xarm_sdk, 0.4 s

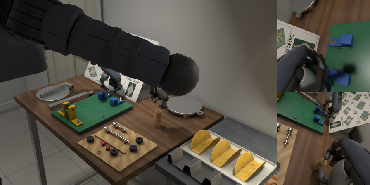R 509 -140 131, 0 0 -100, 19 98 0, 14, tips 18 26 107, 18 67 108, 6 44 74, -10 40 66, -22 39 59. L 517 218 43, -18 17 -97, -71 66 25, 3, tips 17 -33 107, 19 -58 108, 7 -45 63, -10 -43 56, -22 -42 51. Base. Camera -164 -884 699, 55 70 -46, 79 -61 0
right.set_servo_cartesian([509.3, -139.7, 131.4, 179.8, -0.2, 168.9])
right.set_gripper_position(122)
right.move_thumb(17.6, 26.5, 106.7)
right.move_index(17.6, 66.9, 107.9)
right.move_middle(6.4, 43.6, 74.1)
right.move_ring(-9.6, 40.2, 65.5)
right.move_little(-21.5, 39.4, 59.0)
left.set_servo_cartesian([517.3, 218.5, 42.6, 165.5, 0.1, -133.2])
left.set_gripper_position(29)
left.move_thumb(17.4, -33.0, 106.9)
left.move_index(18.9, -57.9, 108.0)
left.move_middle(6.7, -44.8, 62.8)
left.move_ring(-10.0, -43.0, 56.3)
left.move_little(-22.2, -41.5, 50.7)
base.move(0.0, 0.0, 0.0)

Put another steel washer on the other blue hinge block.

right.set_servo_cartesian([509.3, -139.9, 131.4, 179.8, -0.2, 168.9])
right.set_gripper_position(126)
right.move_thumb(17.5, 26.4, 106.7)
right.move_middle(6.4, 43.7, 73.5)
right.move_ring(-9.6, 40.2, 65.0)
right.move_little(-21.3, 39.4, 59.1)
left.set_servo_cartesian([516.2, 220.3, 40.3, 165.5, 0.1, -133.1])
left.set_gripper_position(0)
left.move_thumb(17.4, -38.9, 103.9)
left.move_index(19.9, -51.8, 104.4)
left.move_middle(6.6, -44.9, 62.7)
left.move_ring(-10.1, -42.9, 56.9)
left.move_little(-21.7, -41.5, 51.1)
